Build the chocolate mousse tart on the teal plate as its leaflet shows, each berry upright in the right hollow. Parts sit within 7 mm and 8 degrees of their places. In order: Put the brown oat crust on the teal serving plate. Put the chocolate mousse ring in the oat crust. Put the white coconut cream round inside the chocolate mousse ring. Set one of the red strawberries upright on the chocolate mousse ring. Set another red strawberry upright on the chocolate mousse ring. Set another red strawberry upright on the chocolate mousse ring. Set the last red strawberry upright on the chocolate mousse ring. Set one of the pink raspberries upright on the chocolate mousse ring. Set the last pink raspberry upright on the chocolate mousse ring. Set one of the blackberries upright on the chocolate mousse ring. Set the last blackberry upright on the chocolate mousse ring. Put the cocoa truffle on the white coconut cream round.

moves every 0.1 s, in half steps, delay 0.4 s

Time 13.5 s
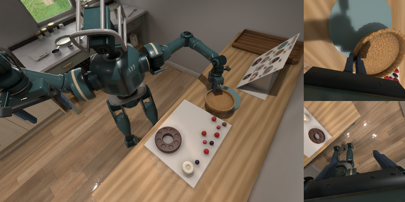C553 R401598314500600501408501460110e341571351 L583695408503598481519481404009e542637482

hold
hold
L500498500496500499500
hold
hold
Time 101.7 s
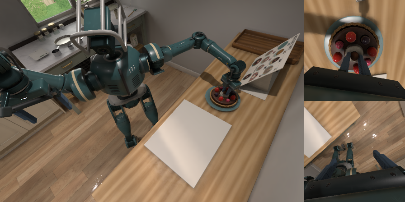C553 R401598314500600501408501460110e341572351 L600695403500600500542500409024e557630463

hold
L500472502
L495442505500500500530
L479426520
L461428536
Re500498500 L445440550e462510555
L435458558e452516561
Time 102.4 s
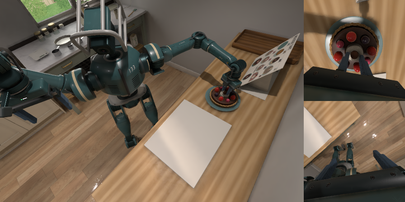C553 R401598314500600501408501460110e341572351 L600692403500600500542500409030e557630464

L432474562
L432486562
L442492552
L456498537e458486537
L477500519
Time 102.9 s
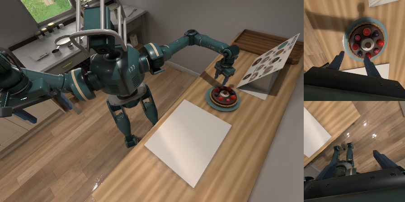C553 R401598314500600501408501460110e341571351 L587676414501600500542500409060e548632476

hold
hold
L500502500
hold
hold
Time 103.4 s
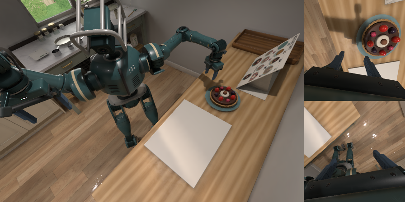C553 R401598314500600501408501460110e341571351 L576674424500600500542500409060e536631487

hold
hold
hold
hold
hold
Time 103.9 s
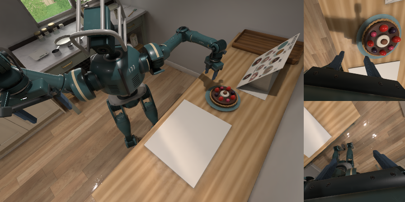C553 R401598314500600501408501460110e341571351 L576675424500600500542500409060e536631487

hold
hold
hold
hold
hold
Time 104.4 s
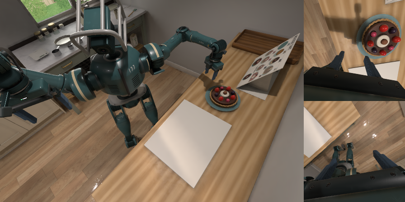C553 R401598314500600501408501460110e341571351 L576675424500600500542500409060e536631487

done
